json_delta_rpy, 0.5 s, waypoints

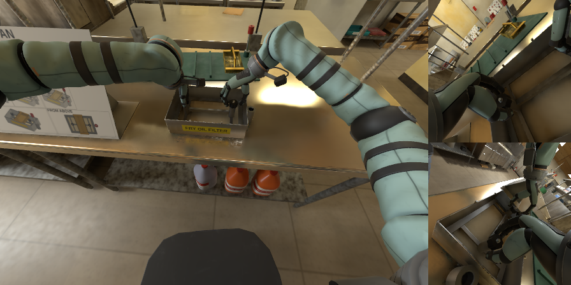R 564 -104 957, 0 -1 -100, 9 100 -1, 36, tips 12 15 105, 20 63 105, 6 64 105. L 589 65 957, 0 -1 -100, -100 0 0, 36, tips 13 -15 104, 20 -64 106, 6 -64 106. Base. Camera 181 -6 1285, 56 -5 -83, -6 -100 1

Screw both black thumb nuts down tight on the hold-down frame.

{"right": {"position": {"x": -0.2, "y": 1.0, "z": 0.2}, "rotation": {"roll": 0.1, "pitch": -0.1, "yaw": 24.7}, "grip": 0.13, "thumb": {"thumb_x": 0.1, "thumb_y": 8.7, "thumb_z": 0.0}, "index": {"index_x": 0.0, "index_y": -6.3, "index_z": 0.0}, "middle": {"middle_x": -0.7, "middle_y": -8.2, "middle_z": 0.0}}, "left": {"position": {"x": -0.2, "y": 0.0, "z": 0.9}, "rotation": {"roll": 0.5, "pitch": -0.2, "yaw": 24.7}, "grip": 0.13, "thumb": {"thumb_x": 0.1, "thumb_y": -8.8, "thumb_z": 0.8}, "index": {"index_x": 0.0, "index_y": 10.0, "index_z": 0.0}, "middle": {"middle_x": 0.0, "middle_y": 9.6, "middle_z": 0.0}}, "base": {"forward": 0.1, "left": 0.0, "turn_left": 0.0}}
